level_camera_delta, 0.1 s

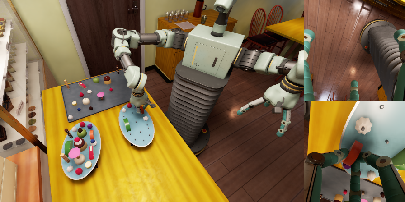R -39 658 538, 4 99 15, -91 9 -40, 9, tips 0 -20 146, 5 7 144, -7 6 144. L 450 455 352, 0 100 0, -98 0 18, 142, tips 0 82 147, 71 -41 147, -71 -41 147. Base. Camera 766, 3 74 67, 100 -4 0

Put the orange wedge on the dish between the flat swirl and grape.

R500500500500499500491t500518491i484487487m515489489 L500500499 B500500500
